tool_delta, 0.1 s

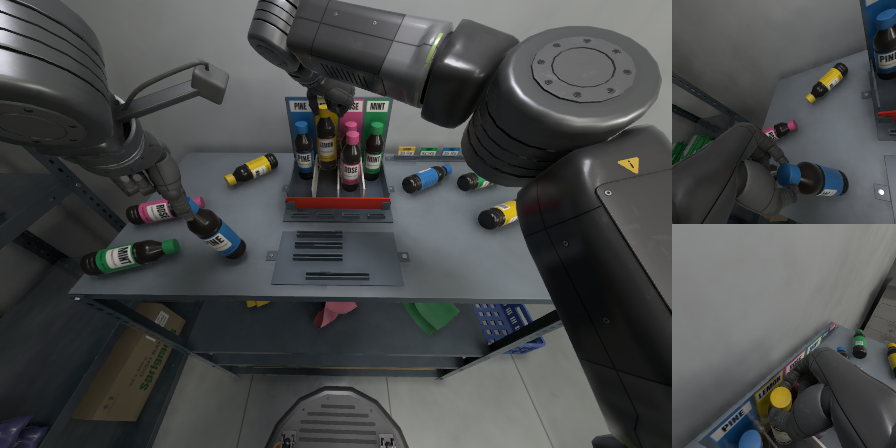R -26 199 530, -24 83 50, 91 1 42, 13, tips 15 28 124, 15 66 125, 7 45 62, -10 43 56, -22 42 51. L -232 233 250, 0 100 0, 58 0 -81, 13, tips 15 -28 124, 15 -66 125, 6 -45 63, -10 -43 56, -22 -42 51. Base. Head 2 40. Camera 1289, 0 74 67, 100 0 0

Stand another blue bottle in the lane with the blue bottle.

R489501520501502501487t502516496i502486496m500500500r500499500l501499501 L500500499500500500487t501485496i502515495m500500500r500500500l501500501
